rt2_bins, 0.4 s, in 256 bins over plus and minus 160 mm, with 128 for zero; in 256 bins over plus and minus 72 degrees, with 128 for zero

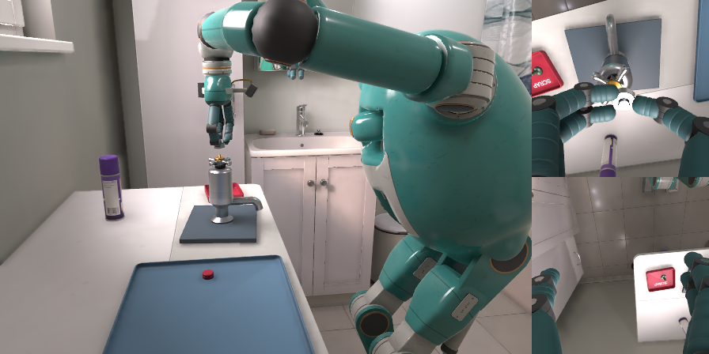R 275 -343 329, 0 0 -100, 0 100 0, 126, tips 0 -75 146, 12 74 147, -12 74 147. L 491 34 192, 0 0 -100, 23 97 0, 14, tips 0 20 130, 12 -10 131, -12 -12 131. Base. Camera 469 931 374, -8 -96 -28, -100 9 0

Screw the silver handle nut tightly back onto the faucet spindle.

0 128 128 128 128 128 128 0 128 128 128 128 128 128 128 128 128 129 120 119 127 129 152 255 128 127 128 128 128 128 128 128 128 128 128 128
